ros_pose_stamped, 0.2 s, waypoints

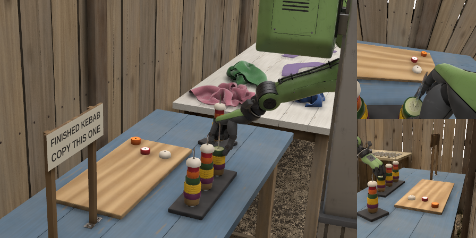R 267 -260 99, 16 30 -94, 88 -48 0, 23, tips 15 21 125, 15 72 125, 6 45 63, -10 43 56. Base. Camera -91 1356 802, 27 -90 -35, -95 -30 3
pose: {position: {x: 0.2674, y: -0.2595, z: 0.0993}, orientation: {x: -0.846, y: -0.504, z: -0.149, w: 0.087}}
gripper: {position: 0.0226}
thumb: {thumb_x: 0.0147, thumb_y: 0.0207, thumb_z: 0.1246}
index: {index_x: 0.0153, index_y: 0.0718, index_z: 0.1254}
middle: {middle_x: 0.0060, middle_y: 0.0447, middle_z: 0.0633}
ring: {ring_x: -0.0101, ring_y: 0.0427, ring_z: 0.0559}
base: {forward: 0.0000, left: 0.0000, turn_left: 0.000}

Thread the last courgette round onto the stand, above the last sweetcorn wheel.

pose: {position: {x: 0.2672, y: -0.2595, z: 0.0991}, orientation: {x: -0.846, y: -0.504, z: -0.148, w: 0.087}}
gripper: {position: 0.0276}
thumb: {thumb_x: 0.0147, thumb_y: 0.0167, thumb_z: 0.1247}
index: {index_x: 0.0153, index_y: 0.0758, index_z: 0.1254}
middle: {middle_x: 0.0061, middle_y: 0.0448, middle_z: 0.0632}
base: {forward: -0.0001, left: 0.0000, turn_left: 0.000}
